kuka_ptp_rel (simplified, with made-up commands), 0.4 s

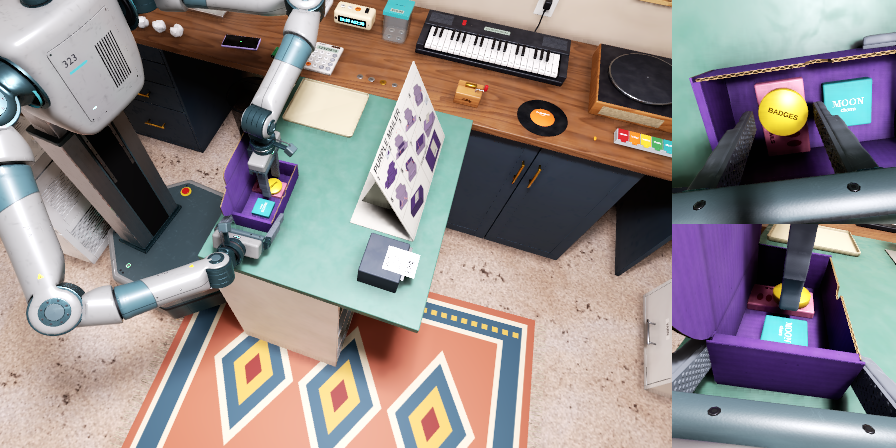R joints 44 40 -72 94 -59 47 -82, 509 -14 22, -15 90 -40, 99 16 0, 120. L joints 88 26 -114 115 -103 68 101, 495 87 37, 0 0 -100, 16 -99 0, 66. Torso joints 718. Base. Camera 982 -524 1101, -21 46 -86, 91 42 1

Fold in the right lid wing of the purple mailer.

R: PTP_REL {A1 -0.02, A2 -0.06, A3 -0.03, A4 -0.07, A5 -0.04, A6 -0.02, A7 -0.02}
R: GRIP(112.7)
L: PTP_REL {A1 3.84, A2 11.43, A3 1.70, A4 7.28, A5 2.08, A6 -2.86, A7 -5.32}
